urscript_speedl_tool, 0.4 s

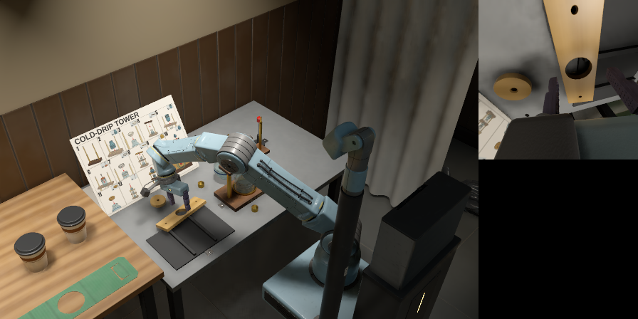R -232 1238 1287, 14 97 -19, 76 -23 -60, 67. Base. Camera 1285, 0 63 78, 100 0 0

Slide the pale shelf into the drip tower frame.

speedl(in_tool([-0.002, 0.004, 0.062, 0.00, 0.00, 0.00]), a=5)
rq_move(19)
set_base([0.000, 0.000, 0.000])
